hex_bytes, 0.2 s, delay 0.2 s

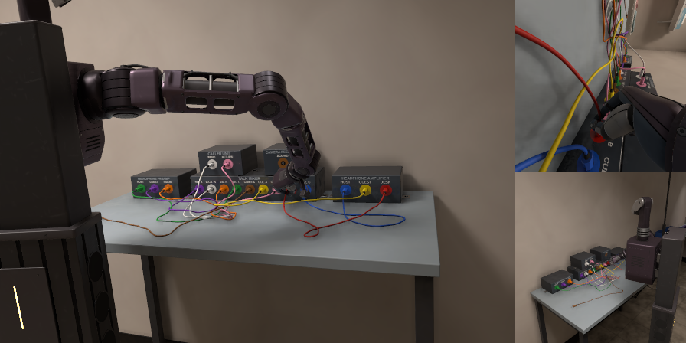R 70 325 1285, 27 64 72, -94 0 35, 0, tips 16 34 103, 15 43 103, 6 37 55, -8 34 49, -18 34 44. Base. Camera 363, -2 19 98, 100 8 0

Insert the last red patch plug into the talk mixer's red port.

81C8157CC800800800CD38008008007F183C7FF7FA80180D80180880D8008008008037FE803
